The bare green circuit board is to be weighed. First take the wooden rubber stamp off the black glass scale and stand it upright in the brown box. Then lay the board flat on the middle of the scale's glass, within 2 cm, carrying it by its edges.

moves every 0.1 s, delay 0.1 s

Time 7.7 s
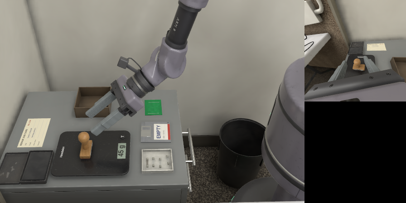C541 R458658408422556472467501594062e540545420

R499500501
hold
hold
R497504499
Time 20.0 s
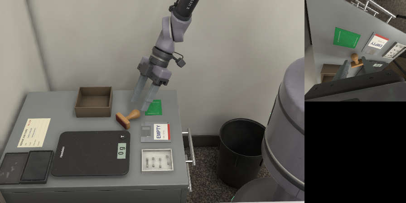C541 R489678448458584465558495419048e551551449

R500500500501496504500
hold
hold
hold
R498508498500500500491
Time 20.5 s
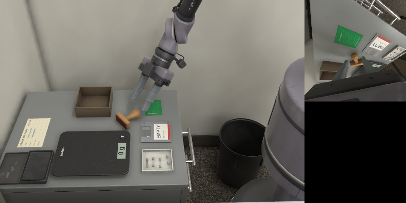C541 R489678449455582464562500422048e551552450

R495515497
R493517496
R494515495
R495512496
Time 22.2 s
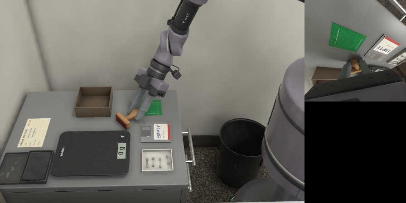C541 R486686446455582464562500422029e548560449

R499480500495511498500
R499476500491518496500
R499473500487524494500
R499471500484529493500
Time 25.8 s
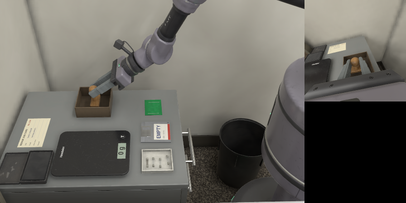C541 R450673461420559498498500600029e543564442

R501506500500500500523
hold
R500502500
hold
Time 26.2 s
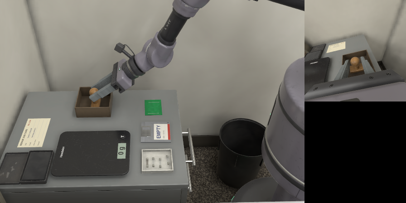C541 R450675461419559498498501600051e542567442

hold
hold
R504492500
R510484500
R521479500
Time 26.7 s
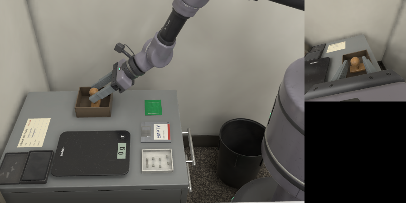C541 R450674461419559498498500600052e543566442

R531480501500500500540
R541491500500500500540
R547503499500499500540
R548511499500499500540
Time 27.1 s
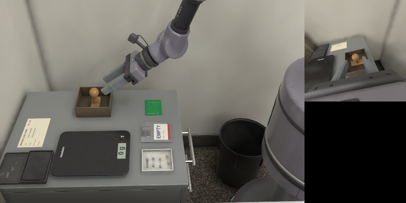C541 R463667461419559499498500600053e547554445

R548513499499499500524
R549514498
R549513499
R546513499
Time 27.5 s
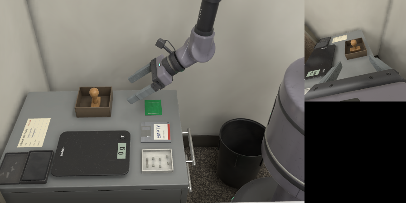C541 R484671460419559498497500600099e552553452

R542512499
R533509499
R522506499
R511504499
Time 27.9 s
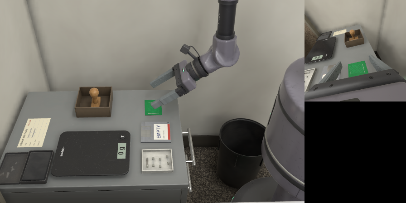C541 R502676460419559498497500600099e558556460

hold
hold
hold
R495509500500500500493
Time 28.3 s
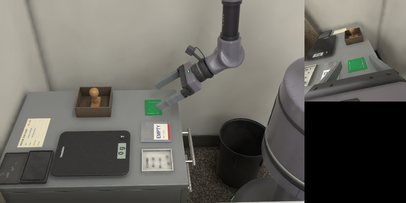C541 R505677460419559497497500600099e560557462

R491518499
R491521499
R493519500
R496515500
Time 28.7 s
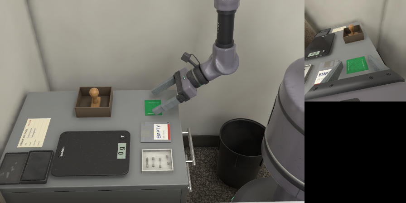C541 R502684459419559497497500600092e557563461

R498510499
hold
hold
R500502500500500499482
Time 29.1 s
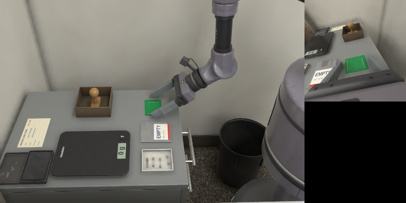C541 R501687459419558497497500600092e556567461

R500501500
hold
hold
hold
hold
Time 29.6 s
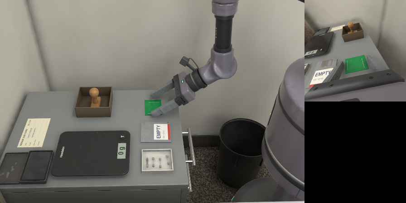C541 R501687459419559498497500600079e556567461

hold
R500501500500500499495
hold
R500501500500500500500
hold
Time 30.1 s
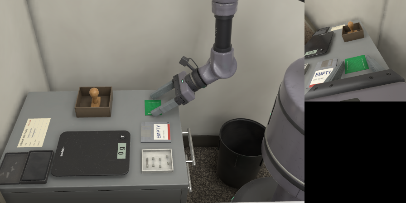C541 R501687459419559498497500600079e556566461

hold
R499490499
R498480497
R490473488
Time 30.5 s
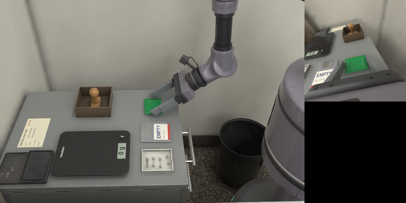C541 R501684459419559498497500600079e556565461

R481472478
R472482468500499500500
R467494462
R464500459
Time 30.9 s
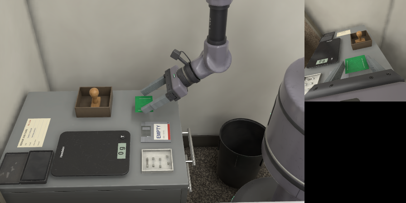C541 R491675448420560497497500600079e550555450

R464501458500499501500
R465501458
R465501459500499500500
R465501459
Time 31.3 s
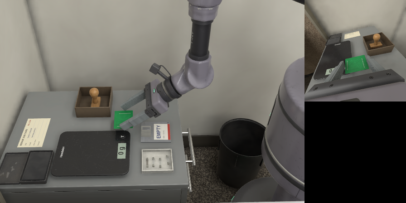C541 R475675430419559496495500600079e540556432

R465501459500499500500
R466501460
R469500463500499500500
R476500472
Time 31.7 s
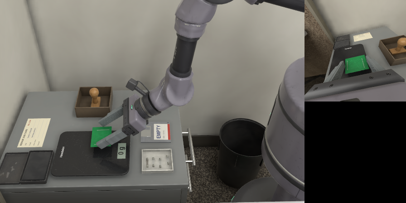C541 R460676413420559495494500600079e535558415

R484500481
R492500491
hold
hold
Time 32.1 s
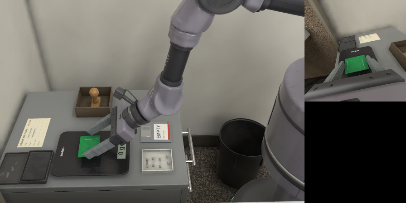C541 R454676405420559495494500600079e534560407

hold
R500500500
hold
R500503500
R500509500
R500512500
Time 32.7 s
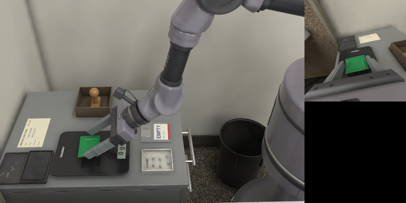C541 R454676406420559495494500600079e534560407

R500511500
R500508500
R500507500
R500505501
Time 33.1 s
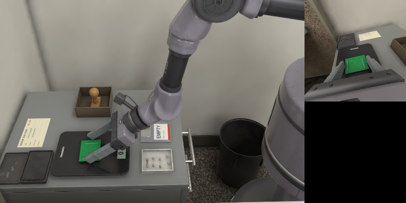C541 R454681406420559495494500600079e533564407

hold
hold
hold
R500500500500500500510
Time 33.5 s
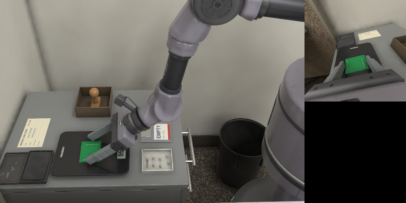C541 R454682406420559495494500600079e533566408

hold
hold
hold
hold
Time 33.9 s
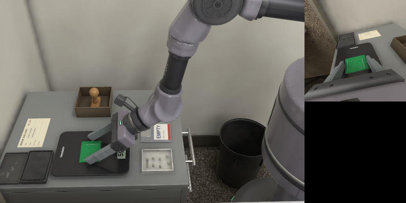C541 R454682406420559495494500600085e533566408

hold
R500499500
R501492500
R503483500500500500521
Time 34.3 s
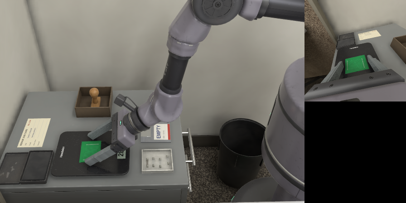C541 R454682406420559495494500600089e533565408

R509473500
R517468501
R523467502
R523469502
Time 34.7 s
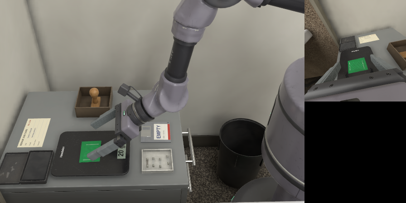C541 R459671406420559495494500600110e535554408

R519476501
R513484500
R506493500
R502498500
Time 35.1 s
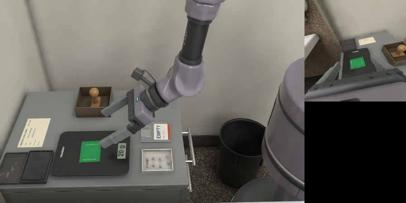C541 R467661407420559495494500600110e540543408

hold
R500500500
hold
hold
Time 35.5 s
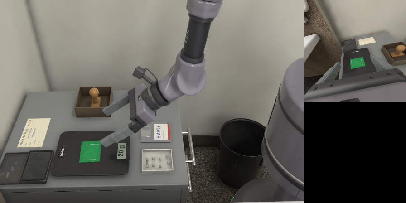C541 R467660407420559495494500600110e540542409

hold
hold
hold
hold
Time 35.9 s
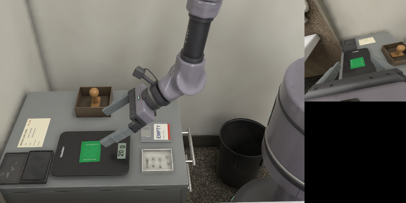C541 R467660407420559495494500600110e540542409

done
